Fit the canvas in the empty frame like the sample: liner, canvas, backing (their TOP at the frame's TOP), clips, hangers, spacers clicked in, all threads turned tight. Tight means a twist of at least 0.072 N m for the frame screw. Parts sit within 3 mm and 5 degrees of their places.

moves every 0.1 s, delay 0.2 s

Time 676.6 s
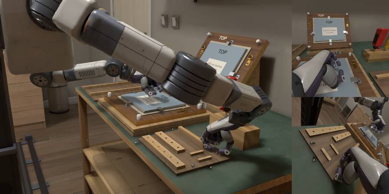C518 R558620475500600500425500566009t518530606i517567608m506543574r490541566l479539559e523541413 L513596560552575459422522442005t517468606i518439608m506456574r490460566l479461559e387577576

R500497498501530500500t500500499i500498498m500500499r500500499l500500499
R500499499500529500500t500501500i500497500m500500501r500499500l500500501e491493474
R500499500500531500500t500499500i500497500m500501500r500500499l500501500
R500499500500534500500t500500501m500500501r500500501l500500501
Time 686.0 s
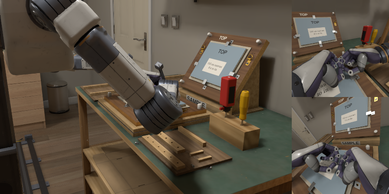C518 R515599558450554567580500560000t518538606i519552608m507545564r490542557l478541552e507566430 L515597559537578449409521465000t517462606i519448608m507456574r490460566l479461559e393564593

Rt501503499i501496498 Lt500495500
Lt500500499
Lt500500499i500502499m500500499r500500499
Lm500500498r500500498l500500499
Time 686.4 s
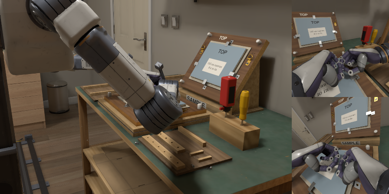C518 R515599558450554567580500560000t518538606i519552608m507545564r490542557l478541552e507566430 L515596559537578449409521465000t517460607i519448608m507456574r490460566l479461559e393564593

Lt501498499
Lm500500498l500500499
Ll500500499
hold
Lt500501500i500499500m500500501
Lt500504500i499494500m500500502r500500501l501500501
Lt500506500i499491500r500500502l500500502
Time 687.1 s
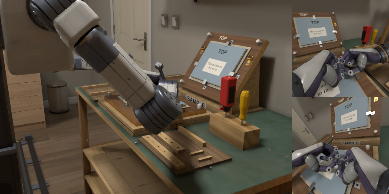C518 R515599558450554567580500560000t518538606i519552608m507545564r490542557l478541552e507566430 L515596559537578449409521465000t517461606i519449608m507456571r490460564l478461558e393564593

Lm499500502
Ll500500501
Lm500500501
L500501500
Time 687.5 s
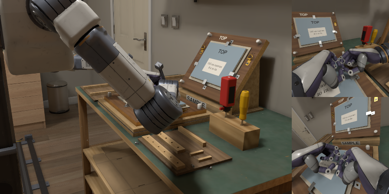C518 R515599558450554567580500560000t518538606i519552608m507545564r490542557l478541552e507566430 L515596559537578449409521465003t517466606i518440608m506456574r490460566l478461559e393564593

L500501499t500495500i500505500
L500501499
Li501505500
Lt500503500i501505500
Lt500502499i500501499
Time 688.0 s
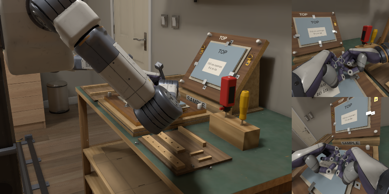C518 R515599558450554567580500560000t518538606i519552608m507545564r490542557l478541552e507566430 L515597559537578449409521465000t517464606i518443608m507456574r490460566l478461559e393565593

Lm500500499r500500499l501500499
Lt500498499i500501499m500500498r500500498
Li500501500l500500498
Lm500500498l500500499
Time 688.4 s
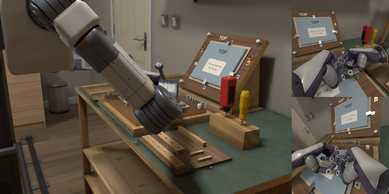C518 R515599558450554567580500560000t518538606i519552608m507545564r490542557l478541552e507566430 L515597559537578449409521465000t517465606i519445607m507456574r490460566l479461559e393565593

hold
Lr500499499
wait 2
Rt500502499i500498499
Rt500501500i500499500
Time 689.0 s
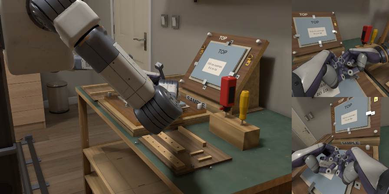C518 R515599558450554567580500560000t518538606i519552608m507545564r490542557l478541552e507566430 L515597559537578449409521465000t517465606i519445608m507456572r490459563l479461558e393565593

Rt500498500i500502500
Rt500495500i500505500
Rt500492501i499510500m500499503r500500502l500500502
Rt500496500i499508500m500499505r500500503l500500503
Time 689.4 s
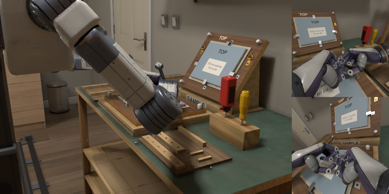C518 R515599558450554567580500560000t518537607i519553608m507545564r490542557l478541552e507566430 L515597559537578449409521465000t517465606i519446608m507456572r490459563l479461558e393565593

Rm500499507r500499504l500500503 Li500502499
Rm500500506r500500504l501498504
R501500499m500500504r500500502
R503501497m500500503r500500502l501499503
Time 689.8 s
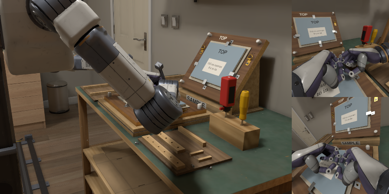C518 R515599558450554567580500560005t518532607i518562608m507543570r490541561l478541555e507566430 L515597559537578449409521465000t517465606i519446608m507456572r490459563l479461558e393565593

R505500494r500500502l500500502
R506497492
R505494492r500499501
R504494494r500499501
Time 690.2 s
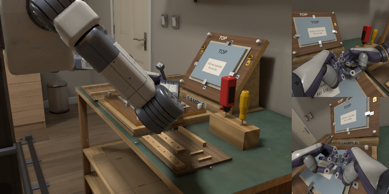C518 R516599557450554567580500560005t518532606i518562608m507543574r490542564l478539559e508566429 L515597559537578449409521465000t517465606i519446608m507456572r490459563l479461558e393565593

R503497496
Rr500499501
R500500500
hold
